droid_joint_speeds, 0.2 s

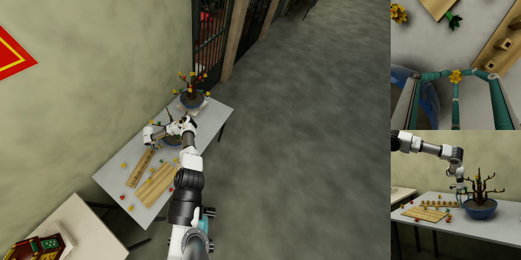R joints 21 73 -53 88 70 -64 28, 386 -609 33, -6 -5 -100, 97 -24 -5, 31, tips 0 -22 199, 19 12 199, -19 10 199. Torso joints 525. Base. Head -83 58. Camera -18 -82 1255, 6 -52 -85, -99 -12 0

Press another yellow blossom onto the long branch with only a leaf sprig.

[-0.13, 0.32, 0.04, 0.56, 0.04, -0.01, 0.53, 0.91, 0.000, 0.000, 0.000, 0.000, 0.000, 0.000, 0.000, 0.009, 0.000, 0.000, 0.000, 0.000, 0.00, 0.00, 0.00]
